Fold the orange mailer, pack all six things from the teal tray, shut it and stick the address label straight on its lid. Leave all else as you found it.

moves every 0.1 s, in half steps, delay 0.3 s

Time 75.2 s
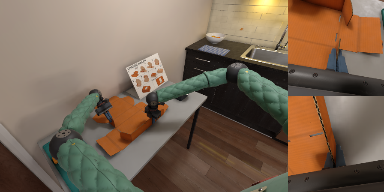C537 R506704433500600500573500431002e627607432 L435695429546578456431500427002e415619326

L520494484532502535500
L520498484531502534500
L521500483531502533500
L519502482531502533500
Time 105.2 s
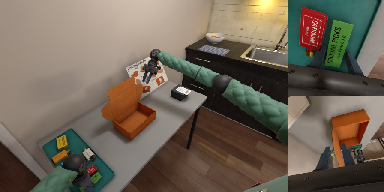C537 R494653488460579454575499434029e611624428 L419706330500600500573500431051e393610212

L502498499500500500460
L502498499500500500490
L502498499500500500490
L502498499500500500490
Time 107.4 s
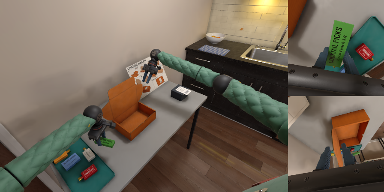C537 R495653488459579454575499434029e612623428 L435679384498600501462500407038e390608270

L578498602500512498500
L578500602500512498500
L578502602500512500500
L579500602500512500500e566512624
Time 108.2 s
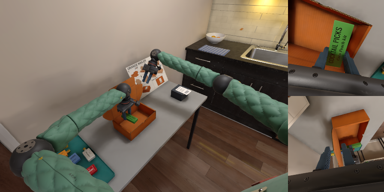C537 R495653488460579454575499434029e612623428 L466680427499600500442499419038e407610316

L544498556
L515496516
hold
hold
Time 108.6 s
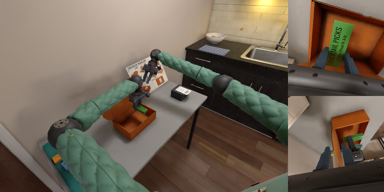C537 R495653488459579454575499434029e612624429 L484681452500600499433500426038e426611340

hold
hold
L500500500
L499500498
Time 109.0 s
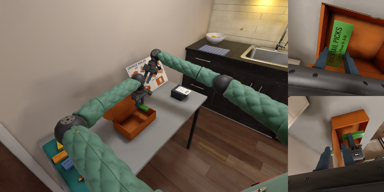C537 R495653488459579454575500434029e612624429 L485680452500600500433500426038e426611340

hold
hold
L500496498
hold
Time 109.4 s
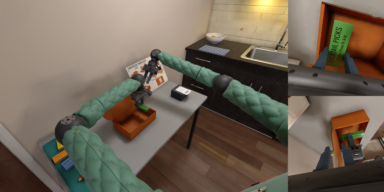C537 R495653488459579454575499434029e612624429 L484681453500600500433500425038e426611340

L500520500
L500562502500502500500
L498588500500504500500
L500586500
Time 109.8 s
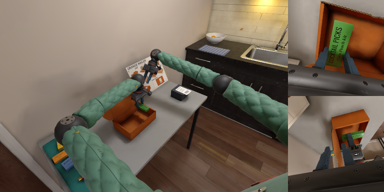C537 R495653488459579454575500434029e612624429 L484683453500600500433500425038e426612340

L502568499
L501554496
L500534498502500500511
L500512498
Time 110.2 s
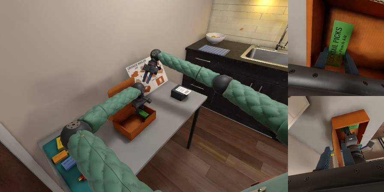C537 R495653488459579454575499434029e612624428 L484700453501600499432500427038e427620341

hold
hold
hold
hold
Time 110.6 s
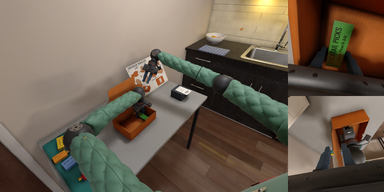C537 R495653488459579454575500434029e612624429 L484706453500600500432500427049e428624341

hold
hold
L503496497
L503494497
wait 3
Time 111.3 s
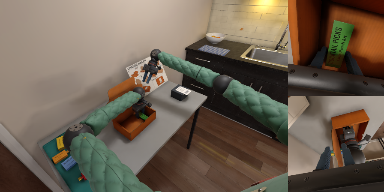C537 R495653488459579454575499434029e612624429 L484706453500600500432500427049e428624341

L511444488
L520390478
L516370469
L504386458500498502504
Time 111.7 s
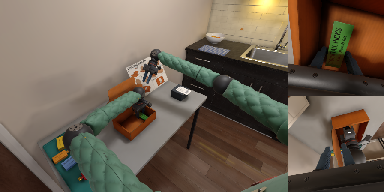C537 R495653488459579454575499434029e612624429 L485702452500600500432500427049e427622340

L467430434500494502500e461466457
L432476411502492500507
L412496400502492500500
L411500395501492502504
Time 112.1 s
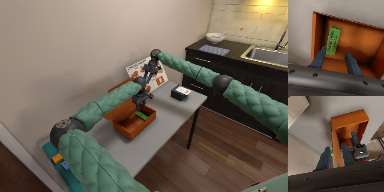C537 R495653488459579454575500434029e612624428 L484680442499600501433500425053e420610333

L416496399500492502500
L414496398500492502503
L418498401501492502500
L418498401501492502503e460500395
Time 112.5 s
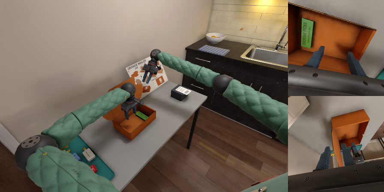C537 R494653488459579454575499434029e612624428 L467680424498600503437501422060e407609316

L416498400501490502500e465498392
L414498400501488502503e472498396
L411500403500480500500e478502398
L409500411500468500500e485502405
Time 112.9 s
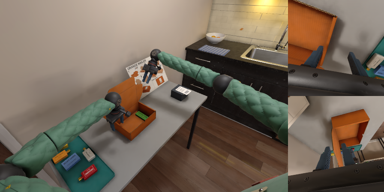C537 R494653488459579454575499434029e612623428 L446679400496600504443501418066e393608284

L404506422500448500500e490502417
L399512433500430498500
L397516443499418496500
L401518450499412496500
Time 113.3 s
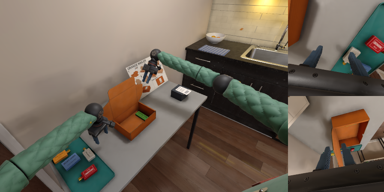C537 R494653488459579454575499434029e612624428 L424681381495600504466502406069e389607259

L405516458499412496500
L405516458499412496500e501502473
L405516458501410496500
L415512462500418498500
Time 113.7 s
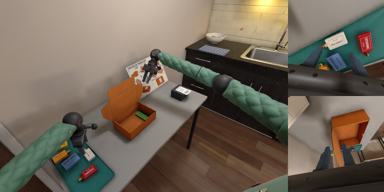C537 R494653488459579454575499434029e612624428 L402685370498600501530501404069e388609245

L446508476499448498500
L484500492500482500500
hold
hold
